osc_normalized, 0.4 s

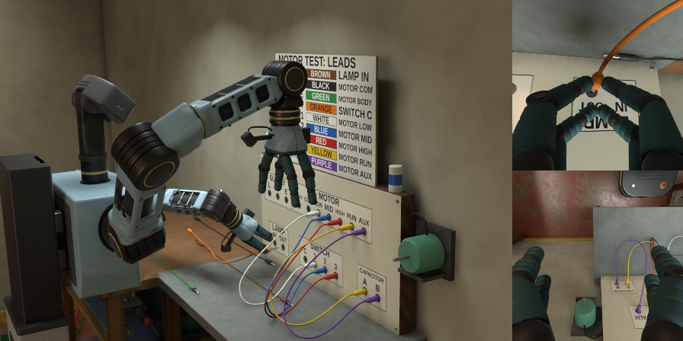R 320 -420 383, 0 0 -100, 0 100 0, 112, tips 19 -66 131, 19 66 131, -19 66 131, -19 -66 131. L 560 125 86, 74 11 -66, -14 99 0, 7, tips 18 11 130, 19 -12 131, -19 -7 129, -19 7 129. Base. Camera -314 -1515 691, 45 87 -20, 88 -47 -3

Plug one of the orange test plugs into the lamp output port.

[0.000, 0.000, 0.000, 0.000, 0.000, 0.000, -1.00, 0.000, 0.000, 0.000, 0.000, 0.000, 0.000, 0.000, 0.000, 0.000, 0.000, 0.000, 0.000, 0.060, -0.001, 0.001, 0.004, 0.058, -0.028, 1.00, 0.000, 0.000, 0.000, 0.000, 0.000, 0.000, 0.000, 0.000, 0.000, 0.000, 0.000, 0.000, 0.000, 0.000, 0.000]
